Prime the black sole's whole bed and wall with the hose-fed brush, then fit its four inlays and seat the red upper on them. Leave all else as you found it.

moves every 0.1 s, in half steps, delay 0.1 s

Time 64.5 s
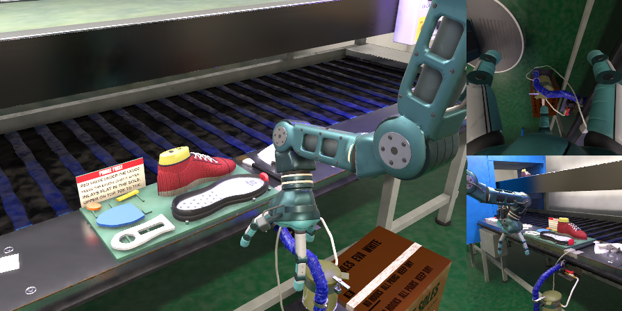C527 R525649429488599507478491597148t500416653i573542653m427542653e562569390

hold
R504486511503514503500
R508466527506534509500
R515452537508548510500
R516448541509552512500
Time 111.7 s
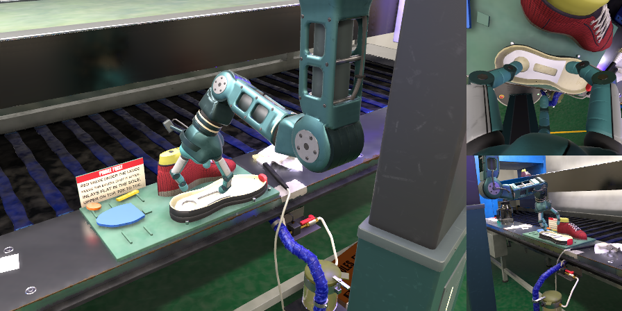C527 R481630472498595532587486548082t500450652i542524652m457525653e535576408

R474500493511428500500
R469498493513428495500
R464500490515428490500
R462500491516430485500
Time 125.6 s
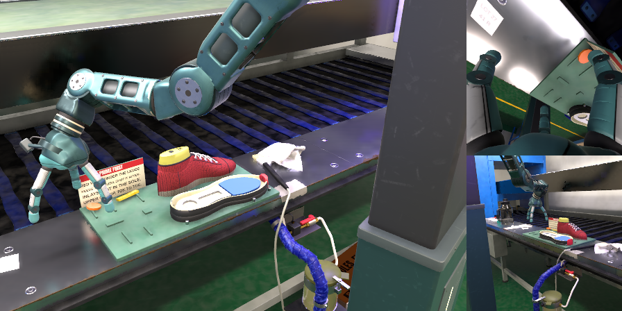C527 R414633448502600494572503569148t500416652i573542652m427542652e484566436

R500542500e498540501
R500530500e500542500
Re502528499
hold
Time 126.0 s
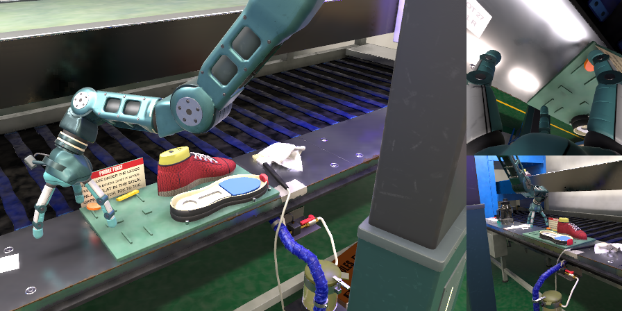C527 R414641448501600494572503569148t500416652i573542652m427542652e485573436

hold
R502502499
hold
R500504500
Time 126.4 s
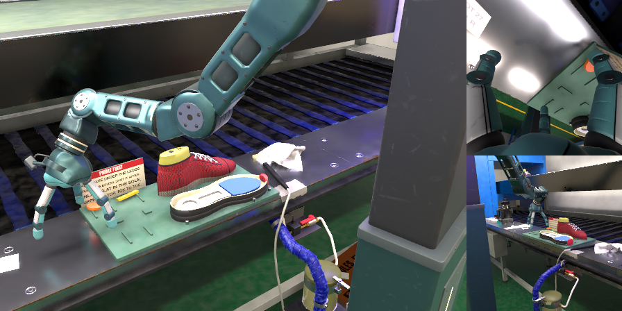C527 R414640448501600494572503569148t500416653i573542652m427542652e485573436

R497516503497500499500
R494526507
R497522508
R503514507
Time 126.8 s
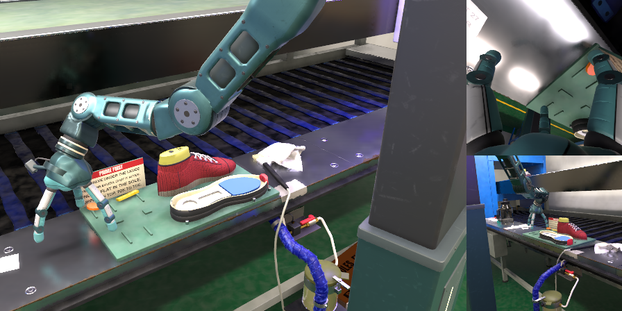C527 R413644449502600493572504569148t500416653i573542652m427542652e482571438

R507506508
R512502508
R514498509
R514500509
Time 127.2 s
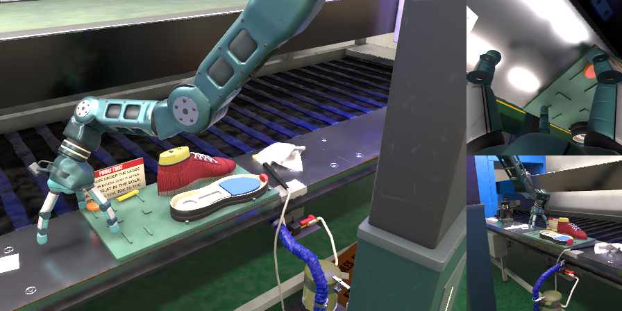C527 R415645451502600493572504569148t500416653i573542652m427542652e484572438

R513500510
R512500508
R512500504
R512500497
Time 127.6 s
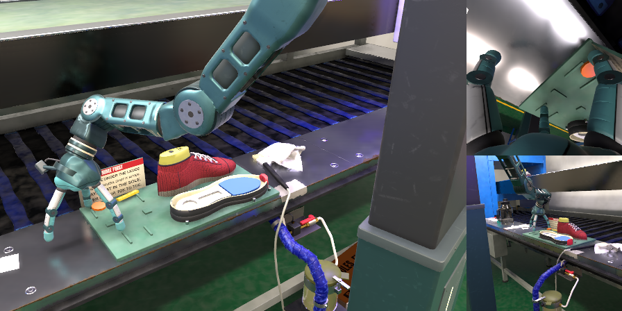C527 R417645453502600493572504569148t500416653i573542652m427542652e486574439

R509500496
R507500497
hold
hold
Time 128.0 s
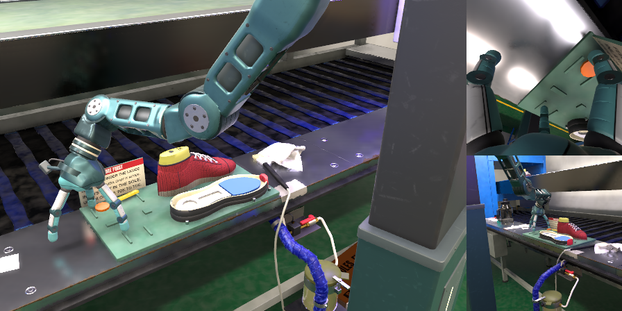C527 R419645452502600493572504569148t500416653i573542652m427542652e488575438

hold
R501500504
R500498506
R500496511
R502498510
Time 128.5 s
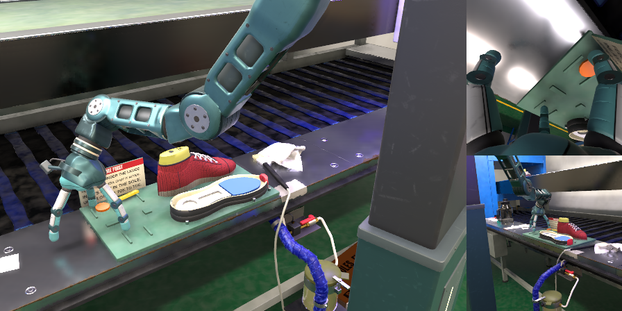C527 R419645453502600493572504569148t500416653i573542652m427542652e488575438

R506498510
R508500510
R509500507
R509500507
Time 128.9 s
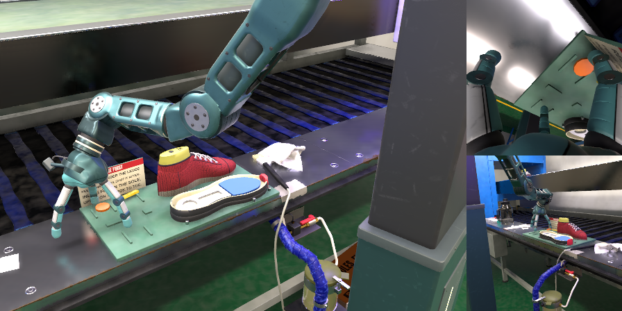C527 R420645455502600493572504569148t500416653i573542652m427542652e488575439

R506502504
R504504500
R505504496
R506502493
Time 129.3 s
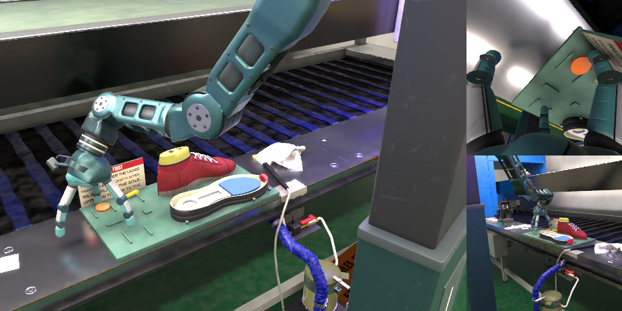C527 R422645456502600493572504569148t500416653i573542652m427542652e489575439

R507502491i499499501
R507502491
R507500491
R507500491
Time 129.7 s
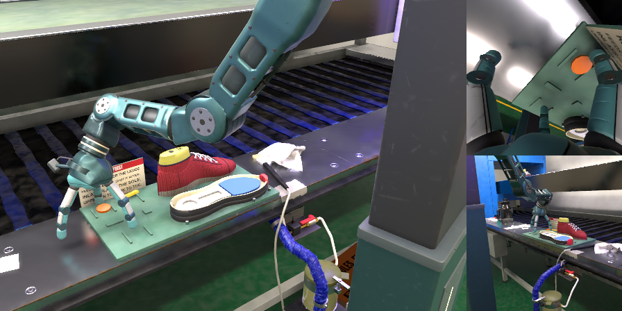C527 R423645454502600493572504569148t500416653i575543652m427542652e491577438

R506502489i497498502
R506502489
R507500491i496498502
R505500491i498499500
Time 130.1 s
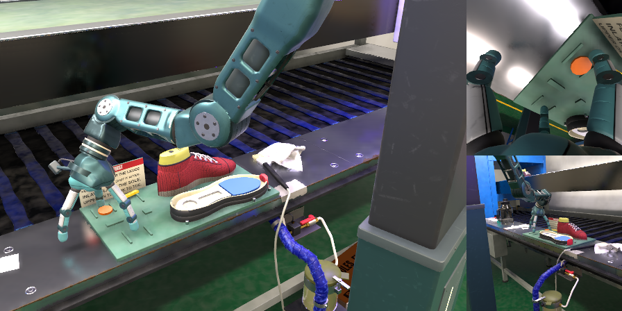C527 R424645452502600493572503569148t500416653i574542653m427542652e493578436

R505500491i500500499
R505500491
R507500491
R507500491
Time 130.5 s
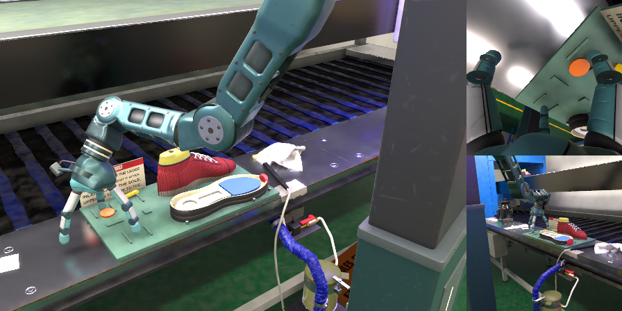C527 R426645450502600493572504569148t500416653i572542652m427542652e495580434

R505500491
R505500491
R505500491
R507500491
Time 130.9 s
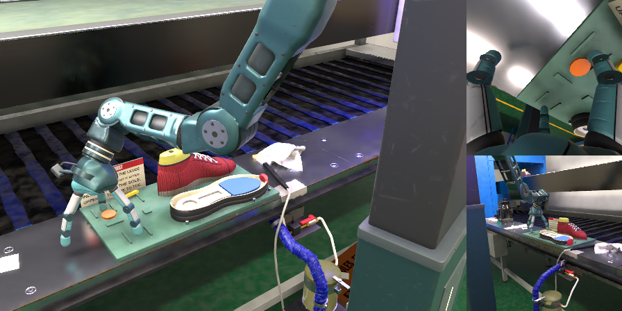C527 R427645449502600493572504569148t500416653i573542652m427542652e496580434

hold
hold
hold
R492494514
